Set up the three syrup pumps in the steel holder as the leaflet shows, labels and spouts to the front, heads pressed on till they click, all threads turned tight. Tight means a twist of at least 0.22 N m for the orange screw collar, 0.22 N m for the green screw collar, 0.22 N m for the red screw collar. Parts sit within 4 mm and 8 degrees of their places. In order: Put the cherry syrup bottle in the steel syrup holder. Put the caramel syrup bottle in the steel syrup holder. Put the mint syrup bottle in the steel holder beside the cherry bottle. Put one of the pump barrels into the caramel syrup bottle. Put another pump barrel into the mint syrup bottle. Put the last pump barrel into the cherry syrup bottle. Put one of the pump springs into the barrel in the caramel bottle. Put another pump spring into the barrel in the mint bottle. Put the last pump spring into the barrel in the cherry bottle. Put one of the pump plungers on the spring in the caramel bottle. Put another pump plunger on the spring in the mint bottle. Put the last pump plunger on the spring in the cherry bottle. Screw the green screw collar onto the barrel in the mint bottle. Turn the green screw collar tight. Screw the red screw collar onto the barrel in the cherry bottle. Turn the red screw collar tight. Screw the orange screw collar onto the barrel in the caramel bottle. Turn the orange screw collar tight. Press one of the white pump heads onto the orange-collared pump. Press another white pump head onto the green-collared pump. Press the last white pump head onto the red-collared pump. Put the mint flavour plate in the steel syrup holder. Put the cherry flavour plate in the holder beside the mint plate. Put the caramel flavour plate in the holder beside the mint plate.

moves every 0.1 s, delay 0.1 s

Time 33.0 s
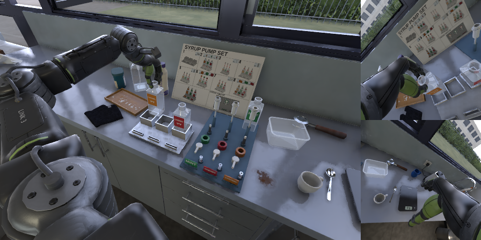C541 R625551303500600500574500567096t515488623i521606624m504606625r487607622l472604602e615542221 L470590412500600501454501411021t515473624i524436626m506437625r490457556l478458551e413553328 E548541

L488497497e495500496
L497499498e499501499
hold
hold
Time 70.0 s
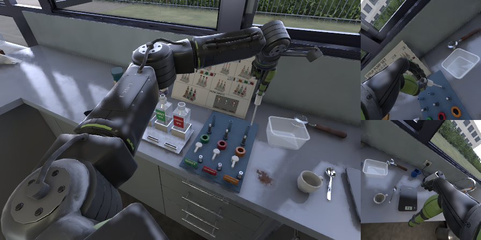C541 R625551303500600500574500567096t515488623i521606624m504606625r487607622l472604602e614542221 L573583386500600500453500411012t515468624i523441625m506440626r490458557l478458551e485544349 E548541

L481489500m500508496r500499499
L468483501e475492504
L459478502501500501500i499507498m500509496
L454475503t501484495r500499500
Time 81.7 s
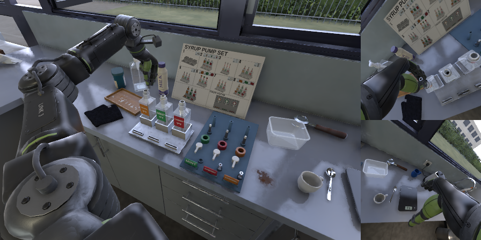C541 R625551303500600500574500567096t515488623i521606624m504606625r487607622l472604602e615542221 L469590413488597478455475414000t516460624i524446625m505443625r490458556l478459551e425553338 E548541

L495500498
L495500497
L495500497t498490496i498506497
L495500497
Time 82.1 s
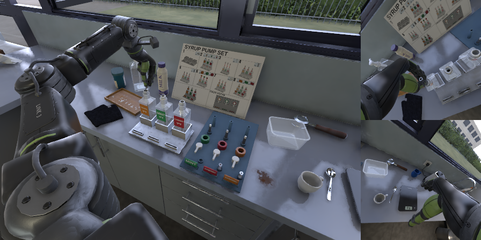C541 R625551303500600500574500567096t515488623i521606624m504606625r487607622l472604602e615542221 L466591412488597478455475414000t516460624i524447625m505443625r490458556l478459551e424553337 E548541

L496501497
L497502498
L499502499
L501501501i499504499
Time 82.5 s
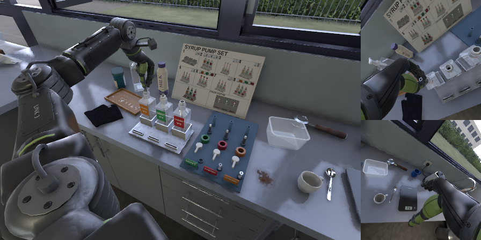C541 R625551303500600500574500567096t515488623i521606624m504606625r487607622l472604602e615542221 L465592412488597478455475414000t515460624i523448624m505443625r490458556l478459551e423553337 E548541

L502500501502500499500
L500500498507500497500
L497500495511500495500
L496500493513500494500
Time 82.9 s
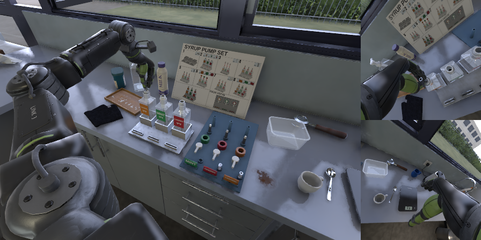C541 R625551303500600500574500567096t515488623i521606624m504606625r487607622l472604602e615542221 L465593412492599487454485412000t515460624i524447625m505443625r490458556l478459551e418553333 E548541

L496501492512500493500
L497503493510500494500
L499503495507500496500
L500502497505500497500
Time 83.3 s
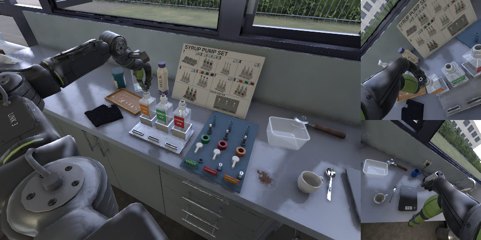C541 R625551303500600500574500567096t515488623i521606624m504606625r487607622l472604602e615542221 L465595411500600502454502411000t515460624i524447625m505443625r490458556l478459551e410553326 E548541

L500501498
hold
hold
L499498498
hold
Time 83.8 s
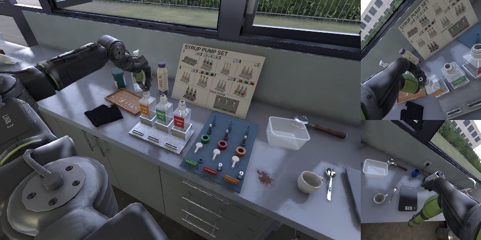C541 R625551303500600500574500567096t515488623i521606624m504606625r487607622l472604602e615542221 L465595411501600504454504411000t515460624i524447625m505443625r490458556l478459551e409553325 E548541

hold
Lt500491497m500507497
Lt500497499i499502499m500503499
Lt500501500i500499500m500499500
Lt500503500i500497500m500497500
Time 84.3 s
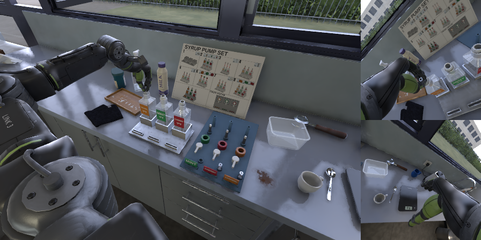C541 R625551303500600500574500567096t515488623i521606624m504606625r487607622l472604602e615542221 L465595411501600504454504411002t515462624i524447625m505443625r490458556l478459551e409553325 E548541

Lt500503500i500496500m500496500
hold
hold
Lt500502500i500497500m500501500r500500503l500501501
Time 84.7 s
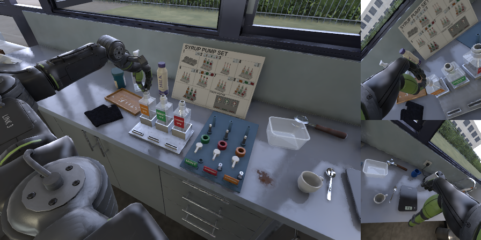C541 R625551303500600500574500567096t515488623i521606624m504606625r487607622l472604602e615542221 L465595411501600504454504411008t515464624i524443625m505439625r490458556l478459551e409553325 E548541

L500498498t500504500i500495500m501499500r500501504l501502505
L501490497500499500500t500504500m501498500r500503504l500501504
L504482495500498500500t500505501i500495501m501496500r500502505
L514482486500497500500r500501505l500500502
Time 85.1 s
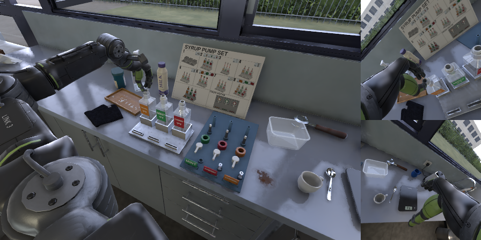C541 R625551303500600500574500567096t515488623i521606624m504606625r487607622l472604602e615542221 L465592410501600504455504411016t515469624i524438625m506437625r490460561l478460555e409553325 E548541

L524488476500495500500t500502500
L532494468499493500500
L537499464499493500500r500500502l500500502
L540505463499493500500
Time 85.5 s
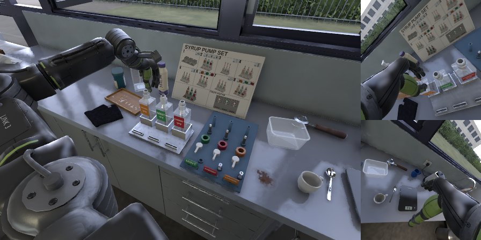C541 R625551303500600500574500567096t515488623i521606624m504606625r487607622l472604602e615542221 L478589398501600503463503407020t515470624i524436626m506435625r490460565l478460557e410552325 E548541

L539509463499493500500
L538513464499493500500l501501501
L537517464499493500500
L537520465499492500500
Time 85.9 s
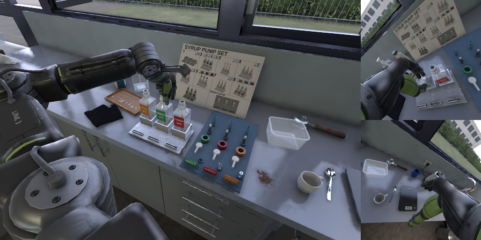C541 R625551303500600500574500567096t515488623i521606624m504606625r487607622l472604602e615542221 L495595383501600502473502404020t515470624i524436626m506435625r490460566l479461559e415553331 E548541

L536521466499492500500
L536523466499493500500
L535524466500493500500e537508524
L535523466500493501500e542508524
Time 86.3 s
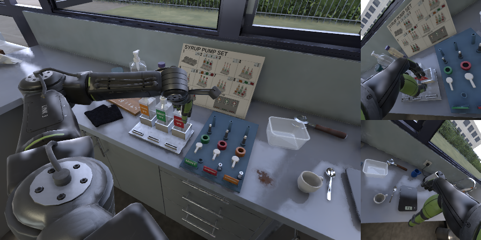C541 R625551303500600500574500567096t515488623i521606624m504606625r487607622l472604602e615542221 L510606369500600501484501401020t515470624i524436626m506435625r490460566l479461559e428557340 E548541

L535522467499493500500
L535524466499492500500
L535524466499492500500
L534523467499493500500
